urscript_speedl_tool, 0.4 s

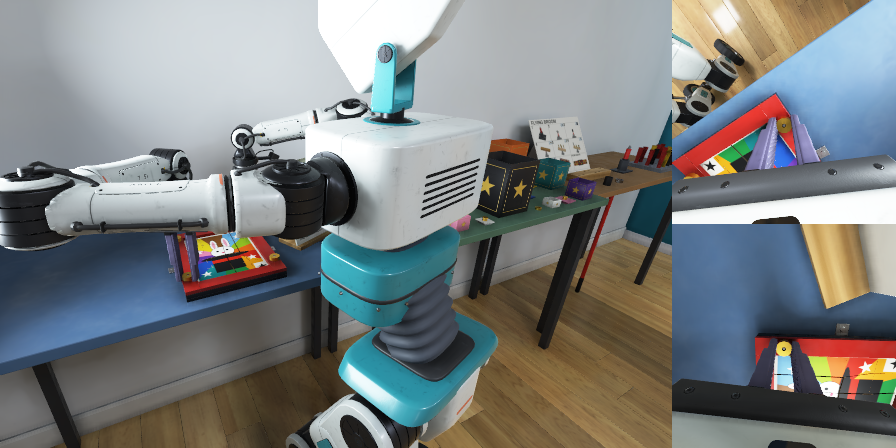R -246 460 994, 0 100 0, 37 0 -93, 23. L -328 460 706, 0 100 0, -100 0 -7, 23. Base. Camera 1323, 1 42 91, 100 -3 0

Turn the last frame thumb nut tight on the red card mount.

speedl(in_tool([0.000, 0.000, 0.000, 0.00, 0.00, 0.01]), a=5) # right
rq_move(179) # right
speedl(in_tool([0.000, 0.000, 0.000, 0.00, 0.00, 0.00]), a=5) # left
rq_move(178) # left
set_base([0.000, 0.000, 0.000])
